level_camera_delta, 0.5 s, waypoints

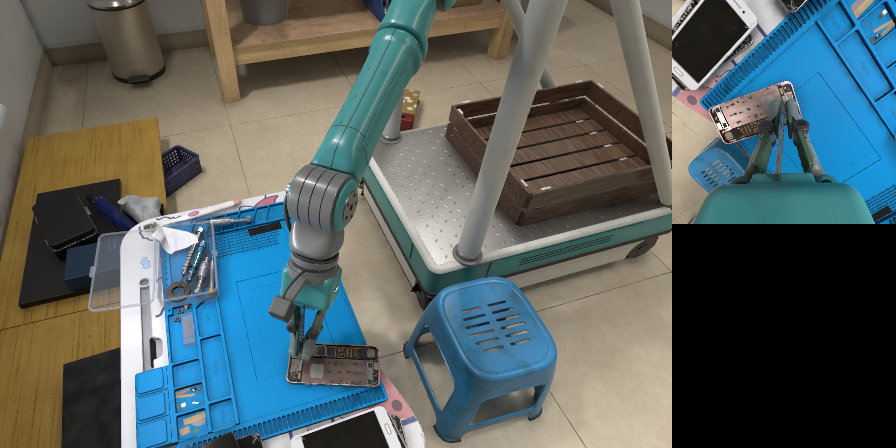R -46 624 347, -13 92 -37, -94 0 34, 6. Camera 673, 0 72 69, 100 -1 0

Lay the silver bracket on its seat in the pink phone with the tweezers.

R497507499496473502502
